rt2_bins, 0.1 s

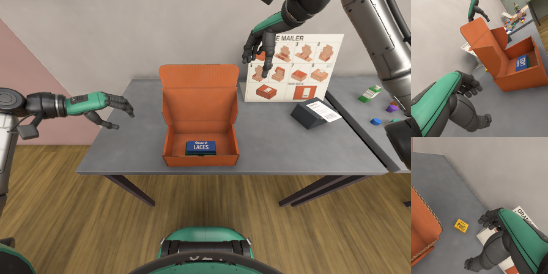R 577 -151 1056, 0 0 -100, 93 37 0, 81, tips 15 -1 124, 21 94 126, 4 94 125, -12 95 122, -28 95 107. L 481 281 920, 22 -36 -91, -46 78 -43, 52, tips 15 -13 124, 21 -80 125, 4 -80 125, -12 -81 122, -27 -83 110. Base. Head 0 43. Camera 151 0 1253, 61 0 -79, 0 -100 0

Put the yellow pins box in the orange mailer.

0 144 134 122 128 128 128 41 128 128 128 128 128 128 128 128 128 128 128 128 128 128 128 128 128 128 128 128 128 116 128 128 128 128 128 128 128 128 128 128 128 128 128 128 128 128 128 128 128 128
